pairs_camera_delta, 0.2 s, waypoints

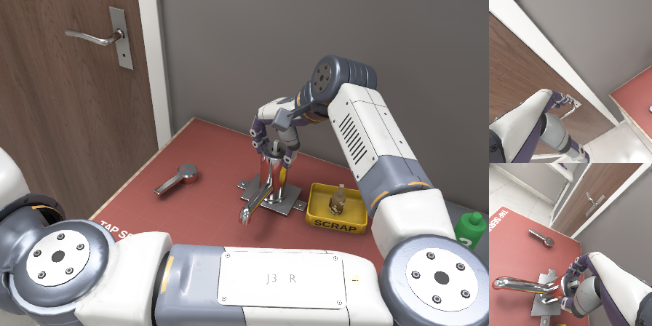R 54 -17 803, -2 73 68, -67 -52 53, 44, tips 13 16 124, 22 74 125, 3 75 124, -11 43 56, -22 42 51. L -318 -311 736, -2 74 67, -45 59 -67, 96, tips 15 12 123, 21 -106 124, 4 -106 125, -13 -107 122, -28 -104 102. Camera 1487, 3 -74 -67

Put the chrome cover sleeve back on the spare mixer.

R: position x=+1 y=+12 z=+12 rotation rx=-0.9 ry=-0.1 rz=+0.1 grip=-15 thumb thumb_x=+8 thumb_y=+57 thumb_z=-28 index index_x=-2 index_y=-30 index_z=-10 middle middle_x=+2 middle_y=-29 middle_z=-11 ring ring_x=+0 ring_y=+0 ring_z=+0 little little_x=+1 little_y=+0 little_z=+0 | L: position x=+2 y=-1 z=+3 rotation rx=-0.2 ry=-0.1 rz=+0.1
